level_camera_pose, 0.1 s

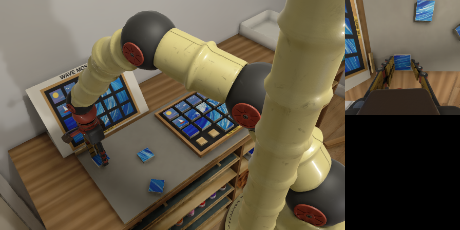R -309 861 665, -1 100 1, 66 1 -75, 50. Base. Camera 940, -3 70 71, 100 5 0
R423715416499600501566501425050 B500500500

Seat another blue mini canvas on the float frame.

R435712420499600500580501440046
